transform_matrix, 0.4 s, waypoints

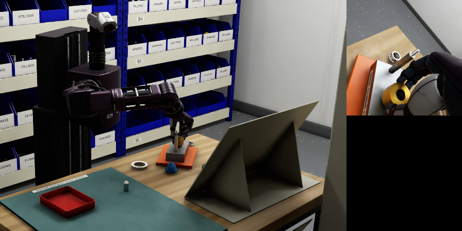R 475 -178 75, 1 0 -100, 18 98 0, 31, tips 15 16 105, 20 59 105, 5 60 106, -9 36 47, -18 35 43. Base. Camera 1175 -1876 759, -37 87 -31, 91 40 4
matrix: -0.983 0.184 0.006 0.475 0.184 0.983 0.004 -0.178 -0.005 0.005 -1.000 0.075; gripper: 0.031; thumb: 0.015 0.016 0.105; index: 0.020 0.059 0.105; middle: 0.005 0.060 0.106; ring: -0.009 0.036 0.047; little: -0.018 0.035 0.043
base: 0.000 0.000 0.000

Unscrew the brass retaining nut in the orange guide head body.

matrix: -0.711 0.703 -0.002 0.476 0.703 0.711 -0.005 -0.177 -0.001 -0.005 -1.000 0.075; gripper: 0.042; thumb: 0.013 0.011 0.104; index: 0.020 0.065 0.105; middle: 0.005 0.067 0.106; ring: -0.008 0.033 0.051; little: -0.018 0.034 0.046
